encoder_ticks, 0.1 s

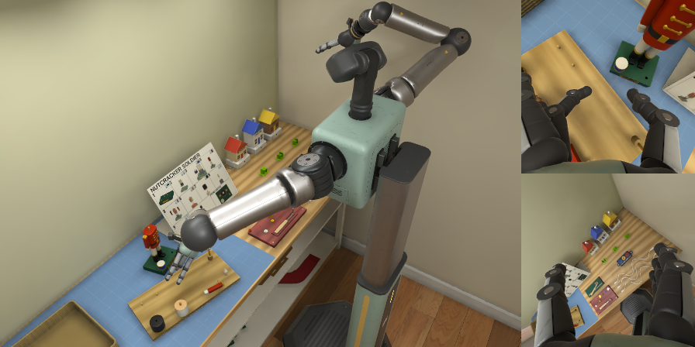R joints 48 124 -11 129 -71 20 -101, 401 -481 629, 63 -12 -77, -58 -73 -36, 126, tips 0 -75 145, 23 74 147, 0 74 147, -23 74 147. L joints 75 66 -117 107 -30 -50 -120, 525 435 123, 52 32 -79, 57 -82 5, 53, tips 0 38 145, 23 -103 129, 0 -32 147, -23 -99 132. Torso joints 935. Base. Camera -372 1019 1366, 48 -60 -64, -80 -60 -4
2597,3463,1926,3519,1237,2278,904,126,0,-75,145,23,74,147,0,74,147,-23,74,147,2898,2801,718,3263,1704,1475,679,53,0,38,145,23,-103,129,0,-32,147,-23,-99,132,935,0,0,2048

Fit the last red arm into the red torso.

2597,3463,1926,3519,1237,2278,904,126,0,-75,145,23,74,147,0,74,147,-23,74,147,2863,2791,763,3278,1560,1462,866,34,0,28,145,23,-102,129,0,-21,147,-23,-103,128,935,0,0,2048
